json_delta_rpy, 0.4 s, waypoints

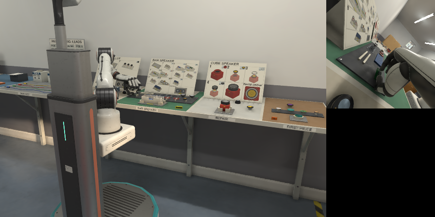R 628 190 21, -4 -45 -89, 18 -88 44, 8, tips 24 45 154, 25 88 157, 9 62 105, -14 57 94, -30 56 84. Base. Camera -1007 -927 493, 84 45 -29, 47 -88 0

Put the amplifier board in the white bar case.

{"arm": {"position": {"x": 0.6, "y": 1.9, "z": 1.9}, "rotation": {"roll": -0.1, "pitch": 0.0, "yaw": 0.0}, "grip": 0.07, "thumb": {"thumb_x": 0.0, "thumb_y": -0.1, "thumb_z": 0.6}, "index": {"index_x": -0.1, "index_y": -0.6, "index_z": -0.5}, "middle": {"middle_x": 0.0, "middle_y": -0.2, "middle_z": -0.4}, "ring": {"ring_x": -0.3, "ring_y": 0.0, "ring_z": 0.2}, "little": {"little_x": 0.3, "little_y": 0.0, "little_z": 0.0}}, "base": {"forward": 0.0, "left": -0.2, "turn_left": 0.0}}
